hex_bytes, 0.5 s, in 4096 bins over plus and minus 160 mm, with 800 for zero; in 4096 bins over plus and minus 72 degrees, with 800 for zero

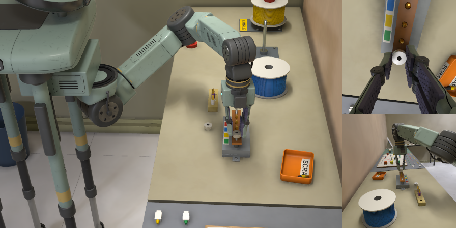R 142 910 1211, 0 100 0, 100 0 7, 22. Base. Camera 1719, -3 58 82, 100 4 0

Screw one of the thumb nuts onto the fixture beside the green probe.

8067F4828800800800E58800800800
